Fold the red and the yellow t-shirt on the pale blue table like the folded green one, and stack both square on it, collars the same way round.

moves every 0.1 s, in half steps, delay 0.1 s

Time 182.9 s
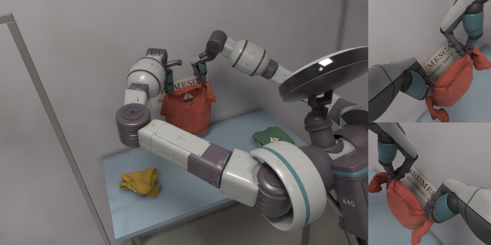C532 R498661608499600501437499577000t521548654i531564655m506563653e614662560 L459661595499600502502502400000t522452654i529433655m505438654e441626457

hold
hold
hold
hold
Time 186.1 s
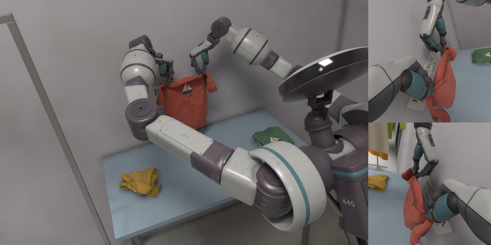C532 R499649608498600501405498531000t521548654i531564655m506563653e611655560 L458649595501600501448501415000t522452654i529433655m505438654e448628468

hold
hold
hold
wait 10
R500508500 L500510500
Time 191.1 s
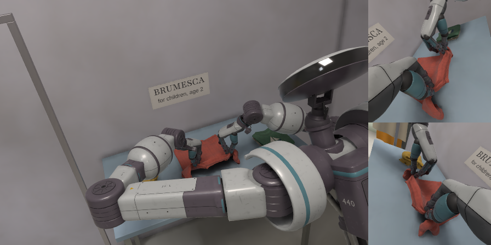C532 R524732541498600501407498536000t521548654i531564655m506563653e658717542 L483732527500600501453501412000t522452654i529433655m505438654e422660403

R512538466499516498500 L513536465500484500500
R511536469499522498500 L511534469500478500500
R510532472500528500500 L511532469500474500500
R510530472502530499500 L510532472500470500500
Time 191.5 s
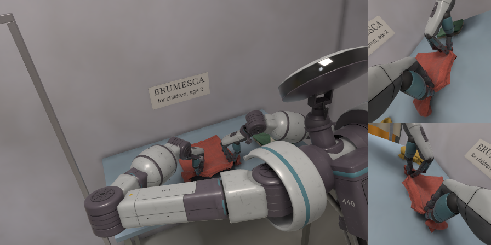C532 R526739534499600500413499550000t521548654i531564655m506563653e659723538 L486740521500600501467501406000t522452654i529433655m505438654e422663397

R510530472502530499500 L510528472500470500500
R509530473502530499500 L510526475500470500500
R508526476500530500500 L509526477501470502500e502514492
R506522480500528500500 L508522483501472502500e501510497
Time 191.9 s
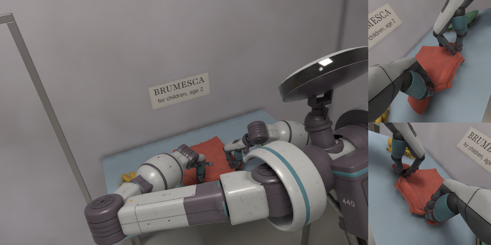C532 R528745529499600501426499567000t521548654i531564655m506563653e657730532 L487745516500600502488502401000t522452654i529433655m505438654e422666394

R505518485502524499500 L507518486500476500500
R504516488501518497500 L502512489500482500500
R502508492502512499500 L503508493500488500500
R501504497500506500500 L501504497
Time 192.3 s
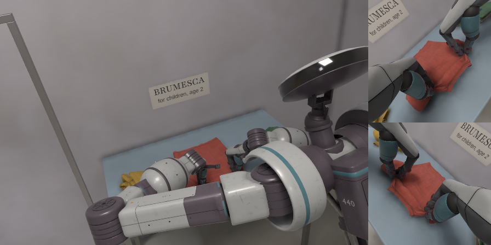C532 R529748526499600501436499577000t520548654i531563655m506563653e654734529 L488748513500600502501502400000t522452654i529433655m505438654e423668394

L502502499498498501500
hold
hold
hold
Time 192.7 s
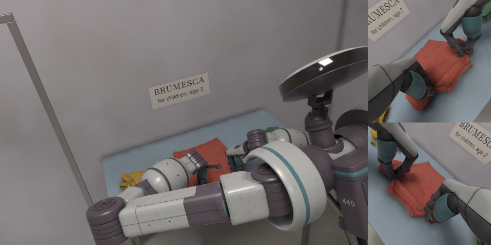C532 R529748526499600501437499577000t520548654i531563655m506563653e654734529 L489748513500600501502501400000t522452654i529433655m505438654e423669394

R502498496t505535485i497476489 L501500497t504464484i499524489m501509495
R504498495t504522490i498487494m500500498 L500500496t502477491i500513494m501500498
R504500495t502497498i499512501m500514501 L500500493t500503498i500489500m500483501
R504500495t501479500i499524500m500520501 L500498493t499522499i499480500m501477501
R504500495t502474500i499525500m500525501 L500498493t499527500i499476499m500480500
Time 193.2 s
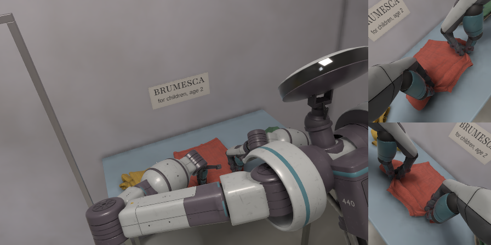C532 R530748526499600501437499577001t520548652i531568655m506570653e654734529 L489748512500600501502501400001t522451653i530429655m506429654e423668393

R504498495i499520499 L500498493m500483500
R504500495t500491500i500509499m500509500 L501500494t500509500i500493499m500491500
R504500495i500503499e502496503 L501500494i500499500
R504500495 L500500493
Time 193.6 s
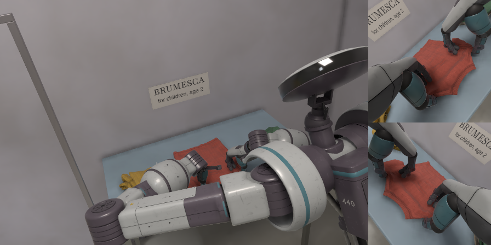C532 R531748525499600501437499577047t522524653i530592655m506591654e655734529 L489748511500600501502501400047t521476653i530408654m506409654e423668392

R502498496t500501500
R504498495 L498498494
R504498495 L501498494
R504500495 L500500493
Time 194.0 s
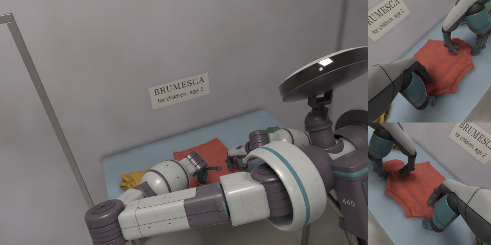C532 R532748524499600501437499577047t522524653i530592654m506591654e655734529 L488748510500600501502501400047t521476653i530409654m506409654e423668391

R504500495 L501500494
R504500495 L498500494
R504498495 L501498494
hold
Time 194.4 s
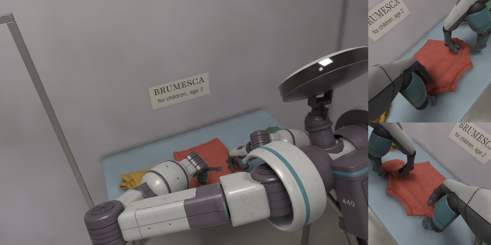C532 R532748523499600501437499577046t522525653i530592654m506591654e656734529 L488748508500600501502501400047t521476653i530409654m506409655e423668389

hold
hold
R500490500 L500490500
R500478500499496498500 L499478498500502500500
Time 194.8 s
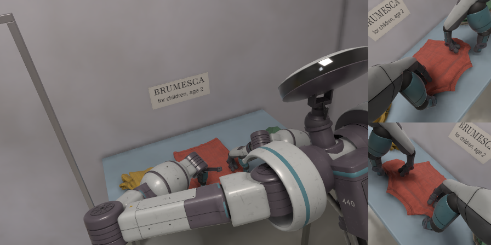C532 R533747522499600501437499577046t522525653i530592654m506591654e656734529 L489747508500600501502501400047t521476653i530409654m506409654e423668389

R502460499499494498500 L497460499498506501500
R503450501499490498500 L496450498497510499500
R506444501499480498500e502466529 L493444497497516499500
R510446501499472498500e518460531 L491448494500522500500
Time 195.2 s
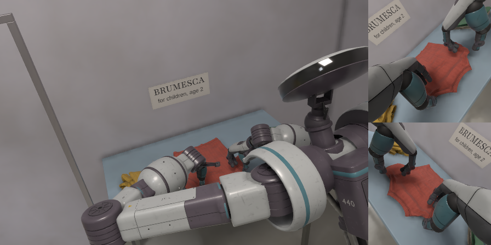C532 R533738522500600500430500572046t522525653i530592654m506591654e654730533 L488738507500600500495500400047t521476653i530409654m506409655e423664387

R516450502500468500500e527458528 L488450493500526500500
R517454501498466501500 L486454490499526498500
R520458501498464501500 L484460489499526498500
R521464503497464499500 L480466487500526500500
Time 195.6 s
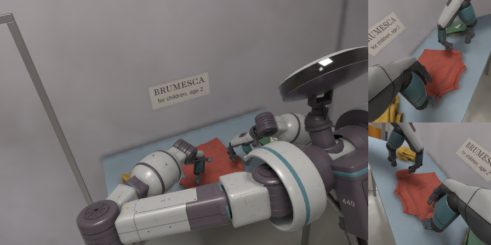C532 R537728522500600501415500553046t522525653i530592654m506591654e660722538 L485728505500600500477500403047t521476653i530409654m506409655e423659381

R524472504497468499500 L480474487500526500500
R524480504498472501500 L482480488499522498500
R518490502500480500500 L486490490499516498500
R513496501500486500500 L490494492500510500500
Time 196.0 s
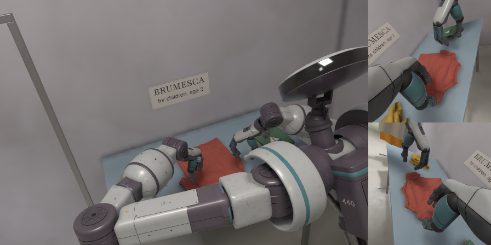C532 R541724523500600500406500535046t522525653i530592654m506591654e668717539 L482724503500600500462500407047t521476653i530409654m506409655e423657376

R506498501
hold
hold
hold
Re507484507
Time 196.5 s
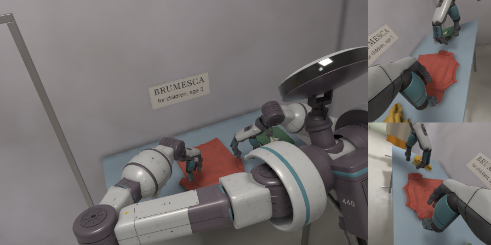C532 R542724523500600500405500533046t522525653i530592654m506591654e669716539 L481724502500600501460500408047t521476653i530409654m506409655e424657375

Re515460519
Re520444527
Re518440529
Re517438527
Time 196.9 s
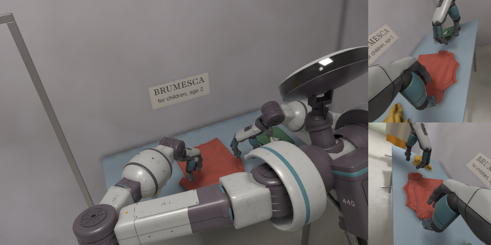C532 R542724523500600501405500533046t522525653i530592654m506591654e672707544 L481724502500600500461500408047t521476653i530409654m506409655e424657375

Re516438525
Re514440522
Re513440520
R498498501e510440520
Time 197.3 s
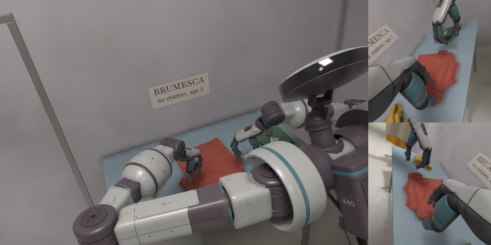C532 R542724523501600501405500533046t522525653i530592654m506591654e675694549 L481724502500600500461500408047t521476653i530409654m506409655e424657375

Re508442519
Re508440519
R500498500498498501500e507442515
Re508444512
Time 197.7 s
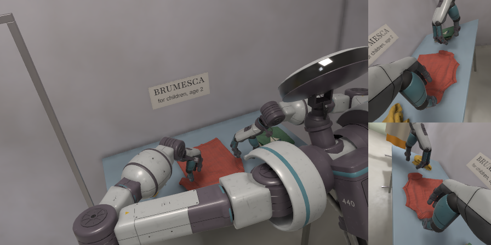C532 R542724523501600500405500532046t522525653i530592654m506591654e676682552 L481724502500600500461500408047t521476653i530409654m506409655e424657375

hold
hold
hold
hold
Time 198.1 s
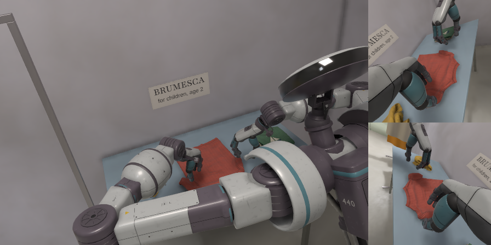C532 R542724523500600500405500532046t522525653i530592654m506591654e677678553 L481724502500600500461500408047t521476653i530409654m506409655e424657375

R499500510500498500500t500501500i500499500m500499500 L501500502498502501500t500497500i500501500m500502500
R499500524500496500500t500503500 L502500503498506501500t500496500m500501500
R497500543500492500500t500508499i500496500m500498500e513484499 L508500509500508500500t501488498i500507499m500504499
R495500558500488500500t499500500i500501500m500501500e516482499 L513500513500510500500t500499500i500502500m500502500
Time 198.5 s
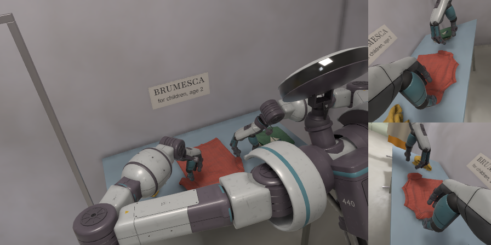C532 R541724527500600500404500529042t522527653i530590654m506590654e678677553 L482724503499600500458500409040t522471653i530411654m506410654e423657377

R492500572500486500500t500498500i500500501m500500501e513482499 L521500515499514498500t500494499i500504499m500503499e492496529
R491500578500484500500i500501500e507486500 L525502517499516498500t499504501i500499501m500500501
R487498580500482500500e499488503 L529500522500516500500
R485500576500482500500e493492504 L532502524500516500500
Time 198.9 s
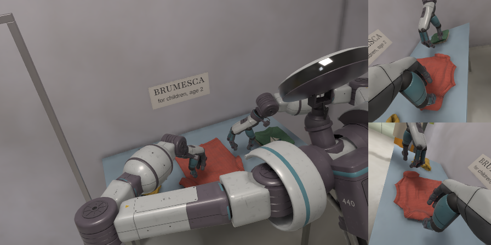C532 R539724542501600500402501518044t521526653i530590654m506590655e679673553 L487724506500600500449499414038t521470653i530412655m506412655e422657384

R481500577501482502500m500500499e487494506 L535500528500516500500t500502500
R478500573501484502500e479494509 L537500528500516500500
R475502571500484500500 L540500529500516500500
R471502569500482500500 L543500529500518500500
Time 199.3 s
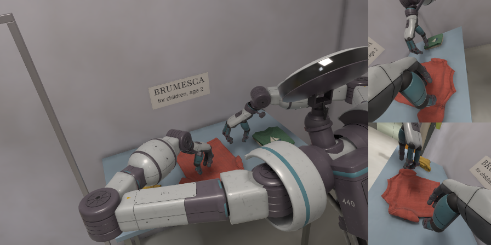C532 R535724557501600500400501506044t522526653i530590654m506590654e675673555 L494724512499600499439499421040t521472653i530412655m506412655e422658395

R468504568500482500500 L548502533502522499500
R467508567500482500500 L556506538502526499500e505506578
R466514565500482500500 L563510542500526500500e509504592
R465518563501482502500 L568512546500528500500
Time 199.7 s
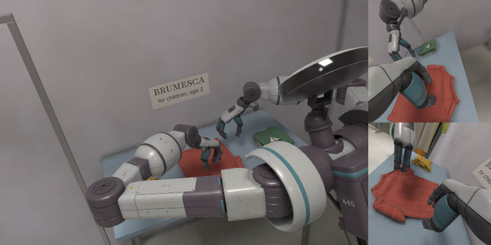C532 R528725571501600499400501492044t522526653i530590654m506590654e665674557 L505725520499600500427499432040t521472653i530412655m506412655e423659410

R465522563501482502500 L571514547499528498500
R465524561501482502500e442512509 L571516547499526498500
R466524558502482499500 L570516545500524500500
R468528554502482499500 L566520543502524499500e528514587
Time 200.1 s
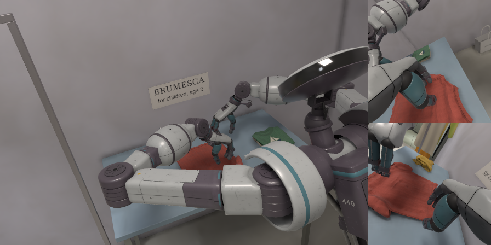C532 R521730583500600499402500479044t522526653i530590654m506590654e653677559 L520728529499600499415499447040t521472653i530412655m506412655e427663430

R469536548501484502500 L563526538502522499500
R470544546501488502500 L557530537502520499500
R473550539501490502500 L554536532500516500500
R476544532501490502500 L545534528500514500500
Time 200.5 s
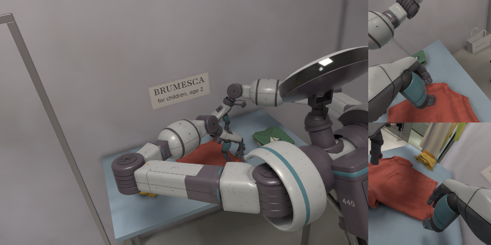C532 R514738593499600499405499469044t522526653i530590654m506590654e641682559 L532734537499600499408499460040t521472653i530412655m506412655e433667445

R484536523501492502500 L534528519500510500500e521514539
R487526513 L523518514502506499500e514506525
R494512506 L512508507
R498504501
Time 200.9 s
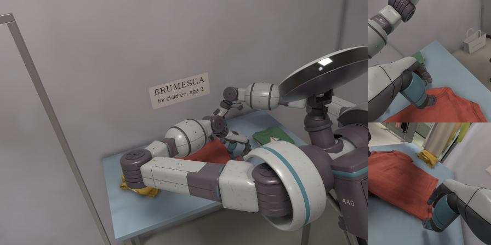C532 R511744596499600499406498466044t522526653i530590654m506590654e635685558 L537738540500600499406499465040t521472653i530412655m506412655e436669452

hold
hold
R500504500500498500500 L500506500
R500510500 L500514500
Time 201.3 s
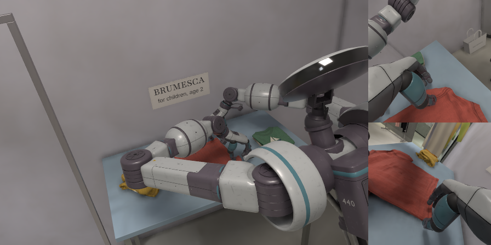C532 R511744596499600499406499466044t522526653i530590654m506590654e635685558 L537739540500600500406500465040t521472653i530412655m506412655e436669452

R501518497 L502524499
R500524496 L503530501
R500528496 L503532501
R501528497e501510497 L503532501
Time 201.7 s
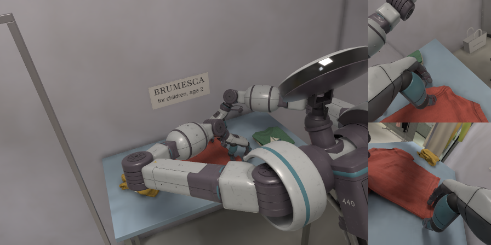C532 R511749596499600499406498465044t522526653i530590654m506590654e635687557 L537744540500600500406500465040t521472653i530412655m506412655e437673452

R501522497e502504499 L503526501
R501514497 L502518499
R500506500 L500506500
hold
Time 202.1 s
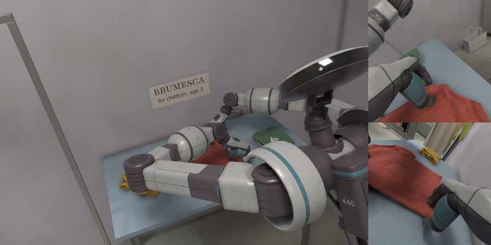C532 R512752595499600499406498465044t522526653i530590654m506590654e635688557 L538748540500600500406500465040t521472653i530412655m506412655e437675452

R500500500
hold
Rt500501500i500499500m500499500 Lt500498500i500503499m500503499
R497500499t500505500i500496500m500496500 Lt500495500i500506499m500506499
L498500501i500505500m500506500
R496500498i500496500m500496500 Lt500496500m500505500
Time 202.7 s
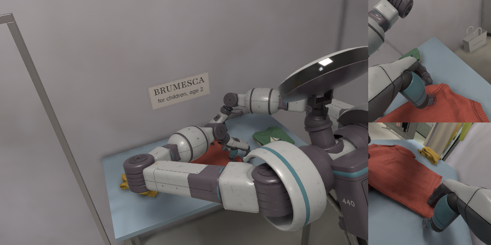C532 R511752595499600499406498465040t522528653i530588654m506588654e635688557 L538748540500600500406500465033t521469653i530416654m506416654e437675452

R496500498t500503500i500496500m500496500 L497500499t500496500i500503500m500504500
R494500499t500503500i500496500m500496500 Li500505500m500505500
R494500499t500503500i500496500m500496500 L499500498t500496500i500505500m500505500
Rt500504500i500496500m500496500 Lt500496500i500504500m500505500
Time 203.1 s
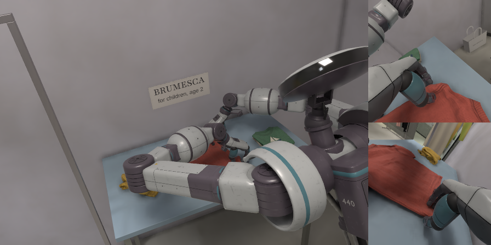C532 R510752595499600499406498465031t522532653i530583654m506583654e634688557 L537748540500600500406500465024t521465653i530421655m506421654e437675452

R496502498i500496500m500496500 L497500499t500496500i500505500m500505500
R494502499t499504500i500496500m500496500 Lt500496500i500505500m500505500
R494500499t499504500i500496500m500496500 L497500499t500496500i500505500m500505500
R494500499i500496500m500496500 Lt500496500i500505500m500505500
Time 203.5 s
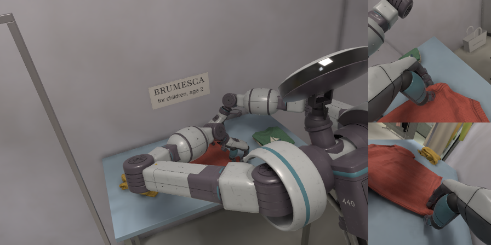C532 R509752594499600499406498465022t521536653i530579654m506579654e633689557 L537748540500600500406500465014t522461653i530426655m506427655e437675451

Rt500504500i500496500m500496500 L497500499t500496500i500505500m500505500
R496502498t500504500i500496500m500496500 Lt500495500i500505500m500505500
R496502498t500504500i500496500m500496500 L497500499t500495500i500506500m500506500
R494500499t500504500i500495500m500496500 Lt500495500i500506500m500506500
